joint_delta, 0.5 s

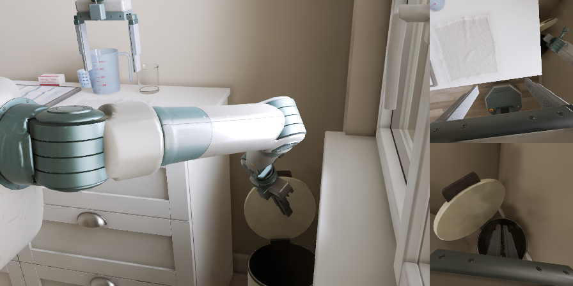R joints 80 40 -123 67 -121 45 -90, 762 -488 529, 38 -31 -87, -61 -80 2, 5. L joints 118 8 -91 82 -63 97 -105, 571 -46 1038, 0 0 -100, 0 -100 0, 128. Torso joints 530. Camera -414 -595 1292, 88 25 -40, 26 -97 -4

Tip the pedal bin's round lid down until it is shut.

R590503506534448505482502 L499500499501499499500500 T501
